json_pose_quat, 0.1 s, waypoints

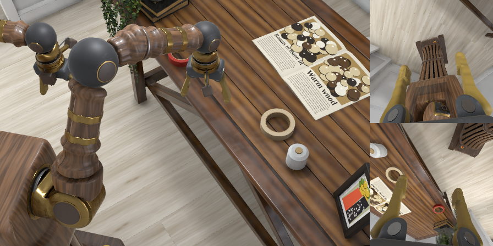R 416 -449 282, 0 0 -100, 0 100 0, 100. L 359 -64 266, 0 0 -100, 0 -100 0, 100. Camera -344 -619 1280, 54 17 -82, 23 -97 -5
{"right": {"position": [0.416, -0.449, 0.282], "rotation": [0.000, 0.000, -1.000, -0.002], "gripper": 0.100}, "left": {"position": [0.359, -0.064, 0.266], "rotation": [0.001, -1.000, 0.000, 0.000], "gripper": 0.100}}

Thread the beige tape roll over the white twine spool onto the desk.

{"left": {"position": [0.359, -0.062, 0.266]}}
